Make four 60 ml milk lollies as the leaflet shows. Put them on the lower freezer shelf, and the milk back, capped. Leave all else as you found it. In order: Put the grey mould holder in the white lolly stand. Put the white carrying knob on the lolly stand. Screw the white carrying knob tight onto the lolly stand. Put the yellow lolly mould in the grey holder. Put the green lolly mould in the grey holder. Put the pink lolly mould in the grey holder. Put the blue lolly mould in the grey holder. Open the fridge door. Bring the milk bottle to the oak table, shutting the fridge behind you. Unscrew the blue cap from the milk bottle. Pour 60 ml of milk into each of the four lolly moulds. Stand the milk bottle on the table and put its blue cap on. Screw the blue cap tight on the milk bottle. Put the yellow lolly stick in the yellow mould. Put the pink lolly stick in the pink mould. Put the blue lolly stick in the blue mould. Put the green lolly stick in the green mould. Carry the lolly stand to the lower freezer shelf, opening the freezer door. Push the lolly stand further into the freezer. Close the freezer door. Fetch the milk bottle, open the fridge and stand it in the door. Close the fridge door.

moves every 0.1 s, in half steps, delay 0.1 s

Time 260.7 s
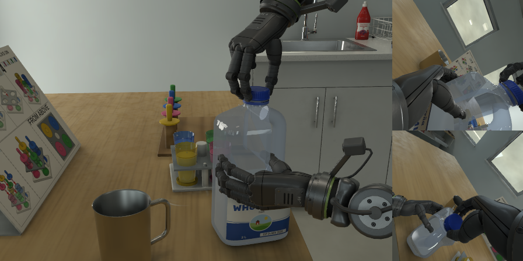C519 R520542411500600500413500451034t513516605i521562605m505563605r492534549l482534544e529469491 L515566403460482590591484537061t500497604i520424605m505422606r492418602l477414586e619544351

R502498502500548502500t502525493i498488497m500489497r500501499e496484452
R502498502500548500500t503529491i498486497m499487496r500501499e498466443
R502498502502546500500t504532489i498485496m499486495r500501499e502454432
R502496502502534500500t504533488i497484496m500485495r500501499
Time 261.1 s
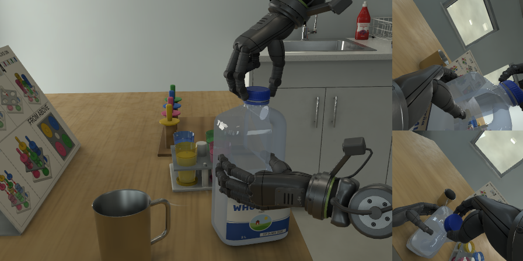C519 R521542411499600499403499475034t512516605i521562605m505563605r492535548l482535543e528467485 L515566403460482590591484537061t500497604i520424605m505422606r492418602l477414586e620545351

R502496502502520500500
hold
Rt503531489
hold
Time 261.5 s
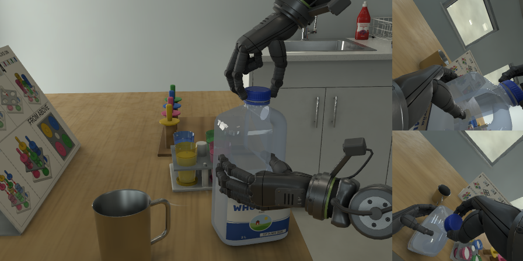C519 R521542411500600500400500491034t512516605i520562605m506562605r492536547l482535543e529463479 L515566403460481590592484537061t500497604i520424605m505422606r492418602l477414586e619544351

Rt503526492i499487497m499488496
Rt501511498i499495499m500495499
Rt500499500i500501500m500501500
hold
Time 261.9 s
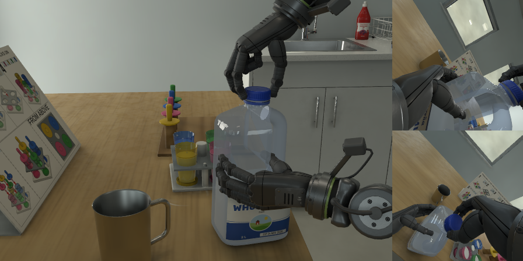C519 R521542411500600500400500491035t512515605i520562605m505563605r492536547l482535543e529463478 L515566403460481590592484537061t500497604i520424605m505422606r492418602l477414586e619544351

Rt500499500i500502500m500502500
Rt500499500i500502500m500502500
Rt500497500i500505500m500505500
Rt500493499i500507500m500507500r500498502l500500502
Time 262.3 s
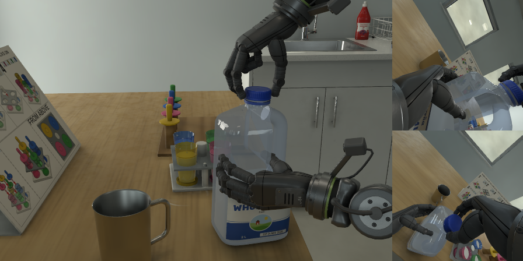C519 R521541411500600500400500491041t512512605i520565605m506565605r492536547l482535543e529462479 L516566403460481590592484537061t500497604i520424605m505422606r492418602l477414586e619544351

Rt500495500i500504500m500504500r500498505l501498504
Rt500498500r500499504l500499503
R500500502500498500500t500501500l501498503e502492498
R500500502500480502500r500500502l500499502e503478505
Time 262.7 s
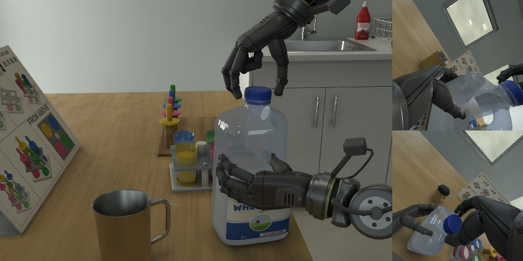C519 R521541411500600500400500491051t512507604i520570605m506570605r492534551l482534546e529462479 L516565403460481590592484537061t500497604i520424605m505422606r492418602l477414586e619544351

R502498502500454500500l500499502
R502498502500424500500r500500502e505472552 Lm501515498r500504500
R503498503500400500500r500500502l500500502
R501498504500384500500
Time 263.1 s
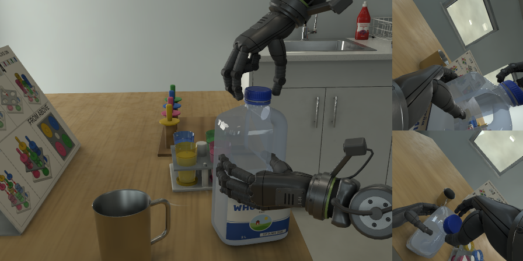C519 R520542410500600500408500461050t512508604i520570605m506570605r492534553l482532549e530458485 L516566403460481590592484537061t500497604i520424605m506422605r492418602l477414586e620544351

R503500503500380500500r500500502e510490567
R501498504500402500500e508496547
R500498502498430500500e505500532
R500496500498452500500e504490507
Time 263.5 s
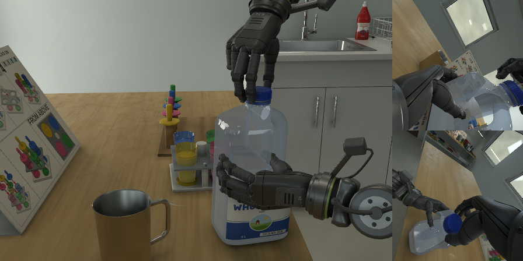C519 R521542411500600501446501416049t512508604i520570605m506570605r492534555l482533550e531456493 L516566403460482590592484537061t500497604i520424605m506422605r492418602l477414586e620544351

R502498500498462498500e503482493
R502498500500464498500
R504500501500464498500
R502498500500466500500e510450451
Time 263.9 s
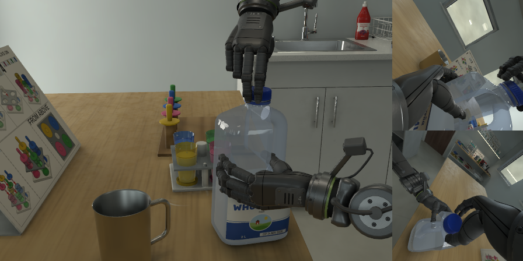C519 R521542411500600501471500404049t512508604i520570605m506570605r492534556l482533550e531453493 L516566403460481590592484537061t500497604i520424605m506422605r492418602l477414586e619544351

R498498498498464502500e496520511
R498498500498458502500
R503500505500452500500
R504498507500464498500
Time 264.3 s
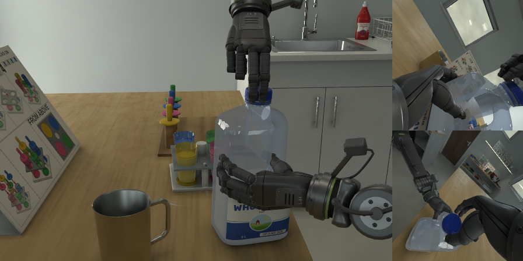C519 R520542410499600500493500400049t512508604i520570605m506570605r492534556l482533550e531453492 L516566403460481590592484537061t500497604i520424605m506422605r492418602l477414586e620544351

hold
hold
Rt500503500i500497500m500497500
Rt500509500i500492500m500491500
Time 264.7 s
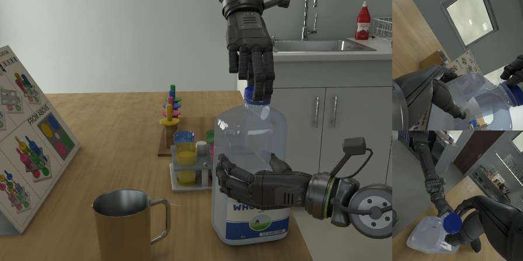C519 R520541411500600500509500400049t512508604i520570605m506570605r492534556l482533550e531462497 L516566403461481590592484537061t500497604i520424605m506422605r492418602l477414586e620544351

Rt500512500i500488500m500488500
Rt501510499i499496500m500496499r500500499l501500499
R502500502t502522495i499491498m499493497r500500498l501500498
Rt504535488i498484496m499486494r500500497
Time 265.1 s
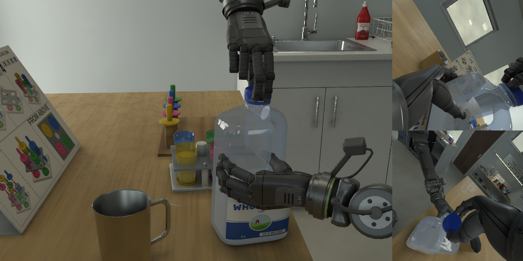C519 R520541411500600500509500400036t512514605i520563606m506562606r492534556l482533550e531462497 L516566403460481590592484537061t500497604i520424605m506422605r492418602l477414586e620544351

Rt504536487i498482495m499484494l501500498
Rt504537485i498479494m500482493r500500498l500500498
Ri498478494r500500498l500500498
Rr500500498l500500498
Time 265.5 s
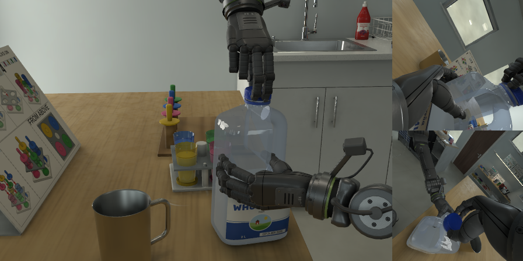C519 R520542411500600500509500400033t513517604i520563605m504562605r492534553l483533547e531462498 L516566403460481590592484537061t500497604i520424605m506422605r492418602l477414586e620544351

Rt503536486i497480495m500482494r500500498
Rt503534487i497481495m500483494r500500498l500501498
Rt503532488i497482495m500484495r500500498
Rt503529491i497484496m500486496r500501498
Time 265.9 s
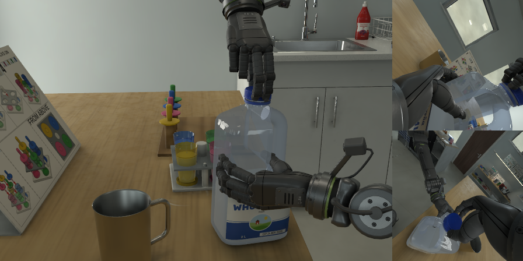C519 R520541411500600500509500400033t512516604i521563605m505562605r492533550l482533545e531462498 L516566403460481590591484537061t500497604i520424605m506422605r492418602l477414586e620544351

Rt503527492i497485497m499487496l500501499
R502500500t503525493i498486497m499488497
Rt502524493m500489496r499501499l500501499
Rt503525493
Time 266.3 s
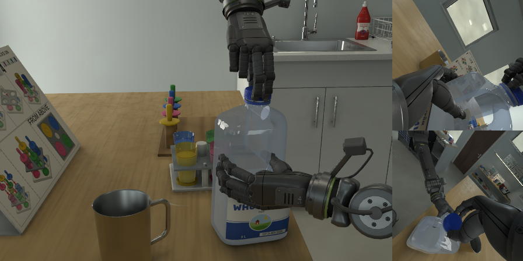C519 R520541411500600500509500400034t512516604i521563605m505562605r492534548l482534544e531462498 L516566403460481590592484537061t500497604i520424605m506422605r492418602l477414586e620544351

Rt503527492i497485497m500488496
R504500499t503529491i497484496m499486496r500501499
Rt503531490i497483496
R502500500500508500500m500486495
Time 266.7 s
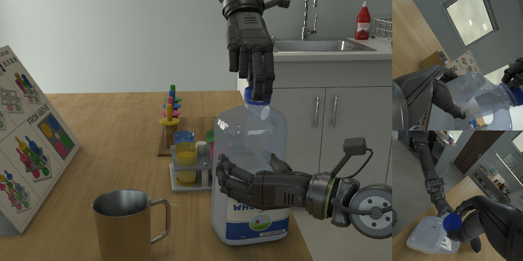C519 R520541411500600500509500400034t512516604i520563605m505562605r491535547l482535543e531462497 L515566403460481590591484537061t500497604i520424605m506422605r492418602l477414586e620544351

R502500500500524500500e503466483
R502500500500538502500e504454479
R504500501500546500500e503470487
R504500499500546500500e500510510
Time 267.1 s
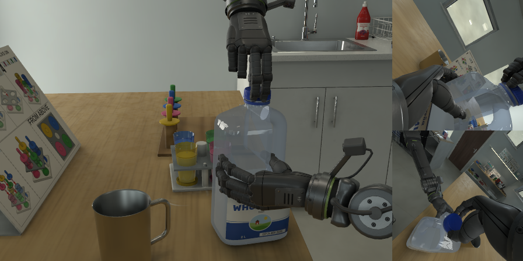C519 R520542411499600500494500400034t511516604i520563605m505562605r492536547l482535543e531456495 L515566403460482590591484537061t500497604i520424605m506422605r492418602l477414586e620544351

R504500499500548500500t505529491i498484496m500487496
R500500500498550500500
R498500500498550500500
R500500500498550500500
